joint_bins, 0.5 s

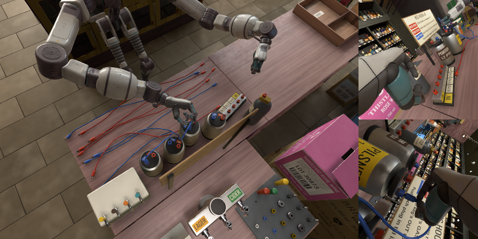R joints 130 40 -117 97 -20 -31 36, 968 -114 266, 97 -19 -12, 19 98 -1, 0, tips 21 48 134, 27 67 137, 9 54 86. L joints 74 38 -5 70 87 -77 -53, 887 428 195, 31 -35 -88, -57 67 -47, 10, tips 24 -36 133, 26 -80 135, 8 -54 93. Torso joints 415. Base. Camera 1223 -413 1184, -31 27 -91, 58 81 4

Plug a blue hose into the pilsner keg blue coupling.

122 127 130 125 124 129 128 0 129 131 127 129 126 127 128 128 127 129 128 127 127 128 128 127 22 128 128 128 128 128 128 128 128 128 128 128 128 128
